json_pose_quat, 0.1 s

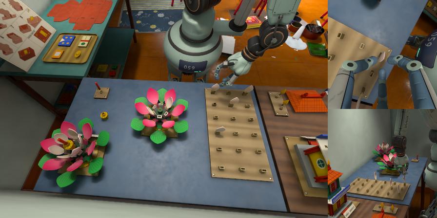R 205 120 113, -1 -34 -94, -100 2 0, 25, tips 0 -20 147, 18 11 147, -17 10 146. Base. Camera 687 -99 652, -50 -5 -86, -7 100 -1
{"arm": {"position": [0.205, 0.120, 0.113], "rotation": [0.126, 0.689, -0.703, 0.121], "gripper": 0.025, "thumb": [0.000, -0.020, 0.147], "index": [0.018, 0.011, 0.147], "middle": [-0.017, 0.010, 0.146]}, "base": [0.000, 0.000, 0.000]}

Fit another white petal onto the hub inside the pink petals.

{"arm": {"position": [0.199, 0.121, 0.087], "rotation": [0.122, 0.694, -0.699, 0.125], "index": [0.018, 0.010, 0.147], "middle": [-0.018, 0.010, 0.146]}}
